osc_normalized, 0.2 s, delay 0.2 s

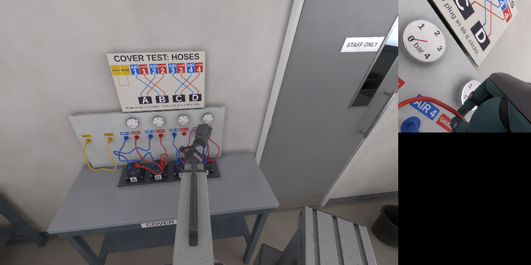R 327 -675 1122, 12 -86 -49, 9 -48 87, 0, tips 22 41 121, 21 54 121, 7 36 87, -9 31 78, -19 32 70. Base. Head -64 35. Camera -9 90 1696, 35 -74 -58, -90 -43 0

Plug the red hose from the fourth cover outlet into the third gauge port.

[-0.021, 0.020, 0.081, 0.015, 0.004, -0.065, 1.00, 0.000, 0.000, 0.000, 0.000, 0.000, 0.000, 0.000, 0.000, 0.000, 0.000, 0.000, 0.000, 0.000, 0.000, 0.000, 0.000, 0.000, 0.000, 0.000, 0.000]
